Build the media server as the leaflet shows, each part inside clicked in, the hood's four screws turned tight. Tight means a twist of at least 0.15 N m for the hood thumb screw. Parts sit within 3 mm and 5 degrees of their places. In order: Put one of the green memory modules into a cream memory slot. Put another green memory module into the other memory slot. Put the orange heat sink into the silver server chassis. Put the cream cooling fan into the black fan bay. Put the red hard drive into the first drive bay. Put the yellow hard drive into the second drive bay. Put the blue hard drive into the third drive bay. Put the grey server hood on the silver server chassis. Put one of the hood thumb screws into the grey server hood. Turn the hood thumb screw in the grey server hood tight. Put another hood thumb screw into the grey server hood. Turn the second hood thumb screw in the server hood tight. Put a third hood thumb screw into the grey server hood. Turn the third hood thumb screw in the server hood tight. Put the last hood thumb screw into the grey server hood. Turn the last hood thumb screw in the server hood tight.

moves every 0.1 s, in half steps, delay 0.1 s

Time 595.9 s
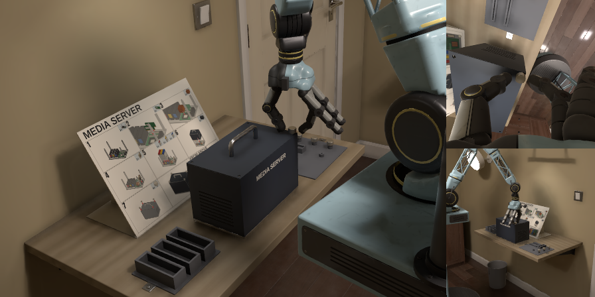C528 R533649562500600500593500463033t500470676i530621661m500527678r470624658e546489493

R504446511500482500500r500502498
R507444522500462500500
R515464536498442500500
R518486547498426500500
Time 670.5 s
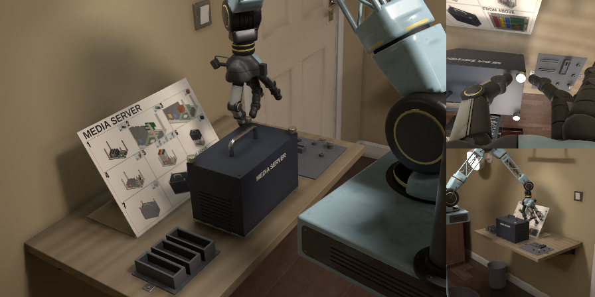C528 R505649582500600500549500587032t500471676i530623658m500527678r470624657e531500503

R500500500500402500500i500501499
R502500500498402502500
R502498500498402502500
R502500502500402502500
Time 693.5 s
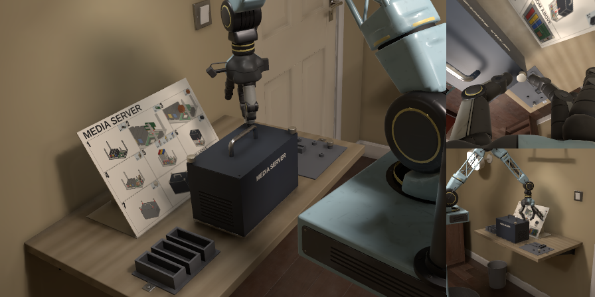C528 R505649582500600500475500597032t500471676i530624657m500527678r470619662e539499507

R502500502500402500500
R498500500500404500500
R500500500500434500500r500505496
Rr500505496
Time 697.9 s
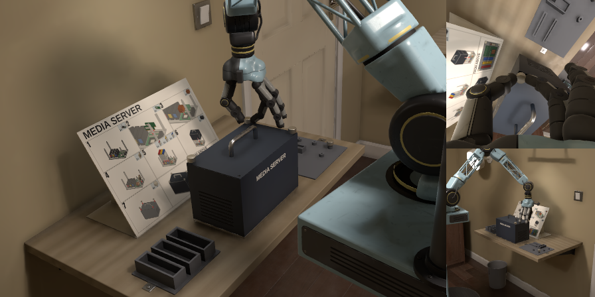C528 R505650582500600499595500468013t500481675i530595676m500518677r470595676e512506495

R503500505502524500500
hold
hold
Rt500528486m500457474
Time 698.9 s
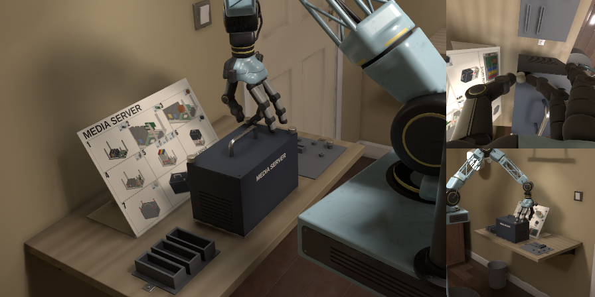C528 R505650582500600500583500445018t500479675i530595676m500520677r470595676e509508493

Rt500494500i500510495m500505500r500510495
Rt500493500i500519489m500507500r500519489
Ri500520488m500508501r500520488
Rt500497501i500518488m500507502r500519487
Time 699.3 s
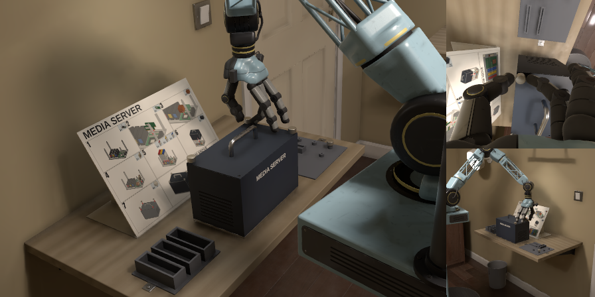C528 R505650583500600500583500445025t500474675i530603672m500523677r470603672e509508494

R500498500i500512492m500506502r500513491
R500494500i500508493r500508494
R500480498i500504496r500504497
R502460500500498500500i500503497m500499500
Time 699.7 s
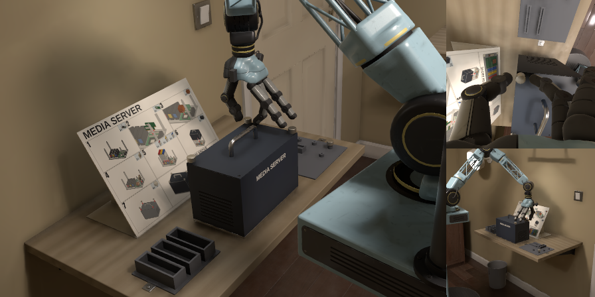C528 R505650583500600500583500445035t500471676i530622659m500529678r470623659e509508493

R513444507500482500500m500497500r500501499
R525442516500462500500i500505496
R544464524500444500500i500505496
R553486530500430500500r500502498
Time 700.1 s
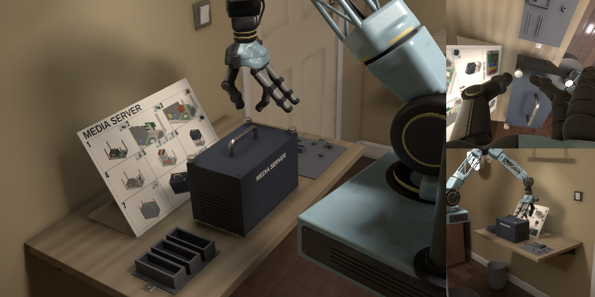C528 R508639584500600500590500457033t500471676i530621660m500528679r470623658e515502491

R558498533500422500500
R560500534500420500500
R559500531500422500500
R558498533500422500500
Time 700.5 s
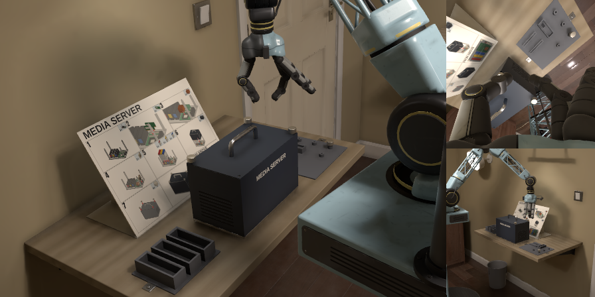C528 R520637591500600500599500513033t500471676i530624658m500527679r470622659e527499498

R559500531500422500500
R559500531500422502500
R556500533500422502500
R558502533500422500500
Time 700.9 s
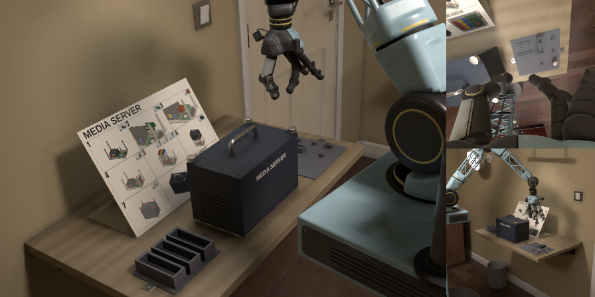C528 R533637598500600500575500567032t500471676i530623658m500527679r470622659e539498506

R559504531500422500500
R559506531500422500500
R559508531500422500500
R559512531500422500500
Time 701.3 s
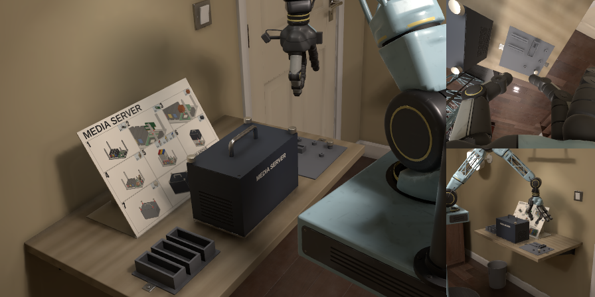C528 R546638605500600500524500597032t500471676i530623658m500527679r470622659e550499513

R558516533500422500500
R560522534500420500500
R560534534502418502500
R561550532502420502500
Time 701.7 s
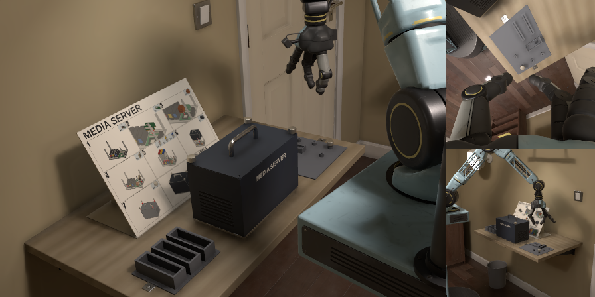C528 R557641611500600499472501596032t500471676i530623658m500527679r470622659e562503521

R554568526500432500500
R533588517500456500500
R514602509502478500500
R503606503502492500500
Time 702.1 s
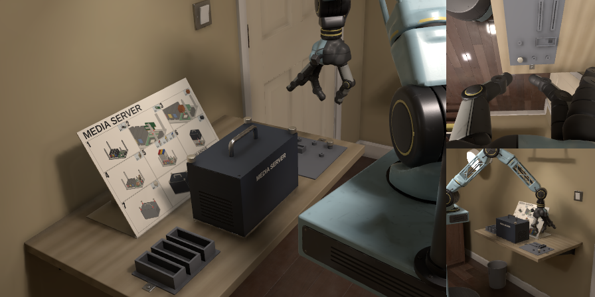C528 R570656618500600499424501565032t500471676i530623658m500527679r470622659e574511532

R500598498
R498580498
R500554498
R500524498
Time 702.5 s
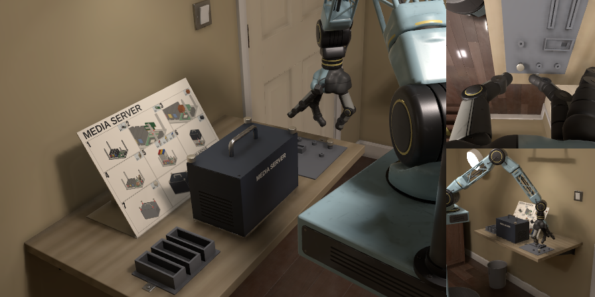C528 R570677618500600499422500562032t500471676i530623658m500527679r470622659e574523541

hold
hold
hold
R498522498
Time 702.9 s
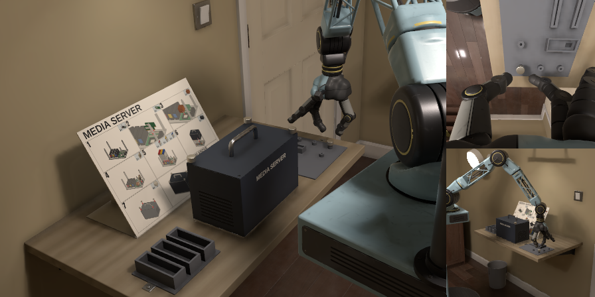C528 R570680618500600500422500563032t500471676i530623658m500527679r470622659e574524542

R499544496
R498548498
R500536500
R500518498
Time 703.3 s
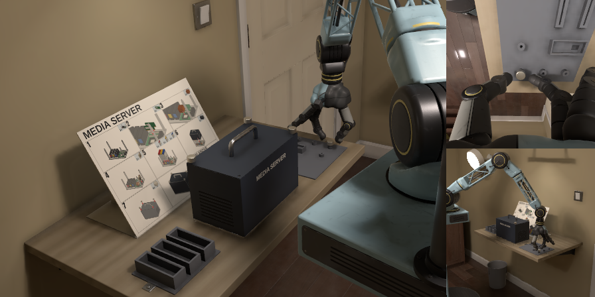C528 R570688618500600500422500563032t500471676i530623658m500527679r470622659e574529545

R500506500
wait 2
Rt500502500i500501499m500497500
R500498500t500505500m500494500
Rt500505500
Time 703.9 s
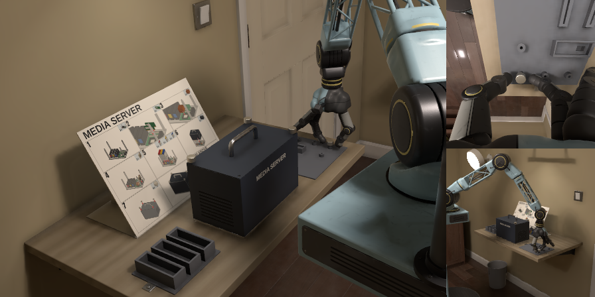C528 R570690617500600500422500563032t500471676i530623658m500527679r470622659e574530547

Rt500505500i500502498m500494500
Rt500505500m500494500
Rt500505500m500494500
Rt500501500m500498499
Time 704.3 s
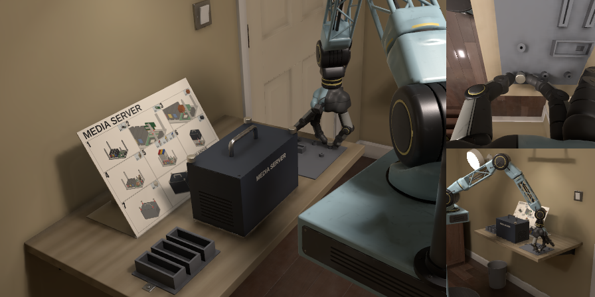C528 R570690617500600500422500563020t500477676i530622659m500520679r470622659e574530546

Rt500515494i500500499m500476489r500500499
Rt500529485i500497502m500456473r500497502
Rt500539477i500494505m500444459r500494505
Ri500494505r500494505
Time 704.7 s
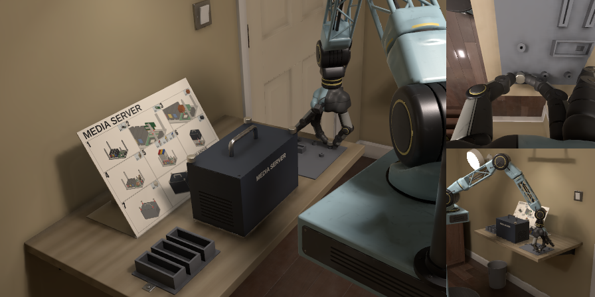C528 R570690617500600500422500563015t500479675i530619662m500518678r470619662e574530546

Ri500495504r500495504
Ri500496503r500496503
Ri500496503r500496503
R500496500
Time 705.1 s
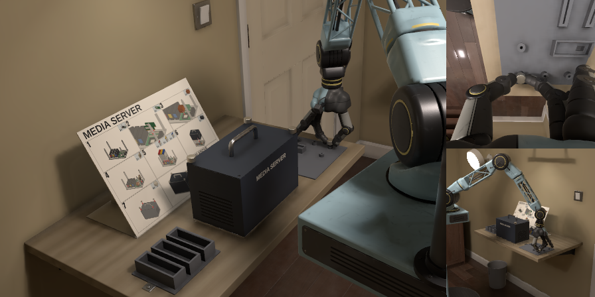C528 R570690617500600500422500563013t500481674i530611668m500518677r470612668e574530546

R500478500
R498456498
R499430496500496500500
R495410493500494500500
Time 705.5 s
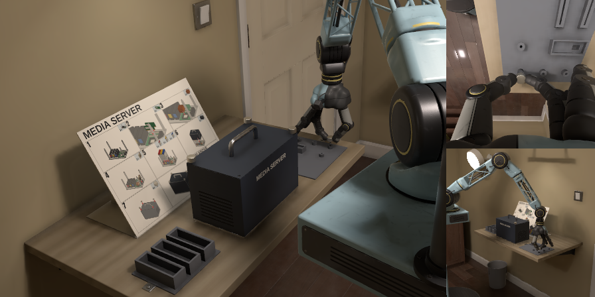C528 R570686618500600500422500563013t500481674i530609670m500518677r470609670e574527544

R492400488500490500500
R486400481498482500500
R479404473498474500500
R475408464500466500500
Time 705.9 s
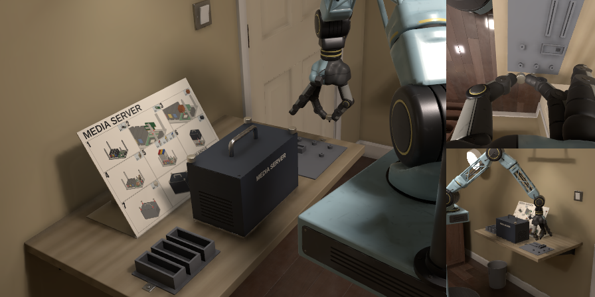C528 R568665615500600500417500556013t500481674i530609670m500518677r470609670e575514534

R467414452500456500500
R461424442498448500500
R453438434498440500500
R448448427498434500500
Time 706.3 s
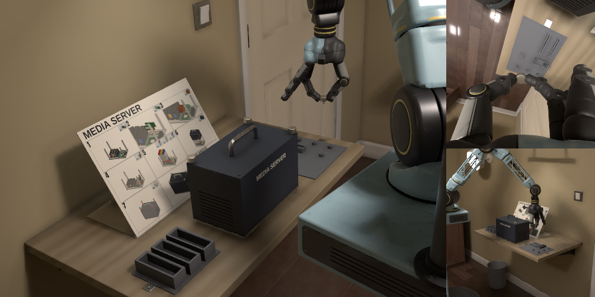C528 R561646605500600501404500527013t500481674i530609670m500518677r470609670e576500520

R446460421498430500500
R445472416498426500500
R443482416498424502500
R441488415498422502500
